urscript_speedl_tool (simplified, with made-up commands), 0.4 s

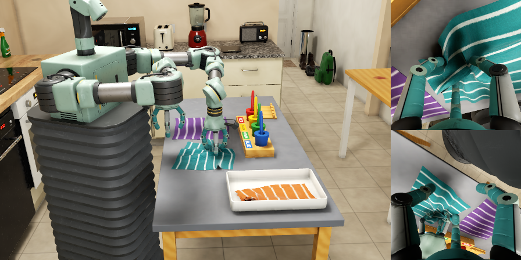R -123 620 1413, 0 100 0, -2 0 100, 88, tips 0 -52 146, 45 26 147, -45 26 146. L 60 719 1431, 0 100 1, 2 1 -100, 56, tips 0 39 150, 29 -18 151, -30 -18 151. Base. Camera 739, -1 41 91, 100 3 0

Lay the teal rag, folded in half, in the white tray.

right: speedl(in_tool([-0.003, -0.001, 0.001, 0.00, 0.00, 0.00]), a=5)
right: rq_move(97)
right: set_thumb([0.000, 0.000, 0.000])
right: set_index([0.000, 0.000, 0.000])
right: set_middle([0.000, 0.000, 0.000])
left: speedl(in_tool([0.007, 0.015, 0.001, 0.00, 0.00, 0.00]), a=5)
left: rq_move(214)
left: set_thumb([0.000, -0.015, -0.012])
left: set_index([0.012, -0.007, -0.011])
left: set_middle([-0.013, -0.006, -0.011])
set_base([0.000, 0.000, -0.002])
